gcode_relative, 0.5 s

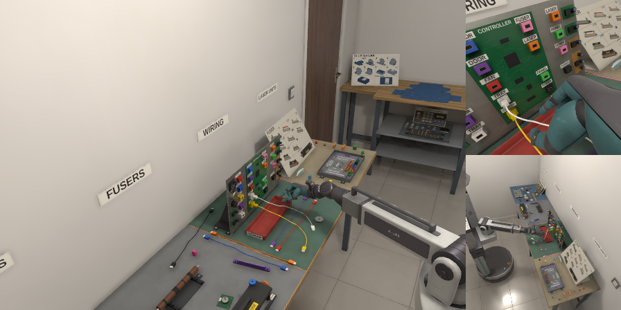R 701 -347 975, 76 37 -54, 45 -89 3, 11, tips 15 27 122, 15 68 123, 6 36 87, -9 31 78, -18 32 70. Base. Camera 373 1015 1964, 34 -81 -47, -93 -35 -6

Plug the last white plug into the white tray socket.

G91 G1 X-39.9 Y-9.3 Z-2.9 A-3.8 B3.6 C19.5 S10.6
